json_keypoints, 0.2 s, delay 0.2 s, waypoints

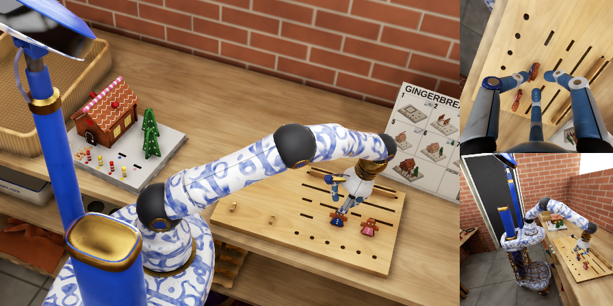R 427 -369 919, -1 23 -97, 100 4 0, 30, tips 0 -23 146, 20 11 146, -20 11 147. Base. Camera -697 -444 2216, 65 24 -72, 38 -92 3
{"arm": {"points": [427.9, -395.9, 1035.6, 402.3, -369.9, 918.6, 451.9, -367.7, 918.7], "thumb": [0.0, -22.7, 146.2], "index": [20.1, 11.4, 146.5], "middle": [-19.7, 11.3, 146.7]}, "base": [0.0, 0.0, 0.000]}

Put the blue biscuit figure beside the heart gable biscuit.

{"arm": {"points": [427.6, -394.7, 1035.7, 402.2, -369.4, 918.6, 451.9, -367.2, 918.8], "index": [20.3, 11.4, 146.4], "middle": [-19.6, 11.1, 146.7]}, "base": [0.0, -0.5, 0.000]}
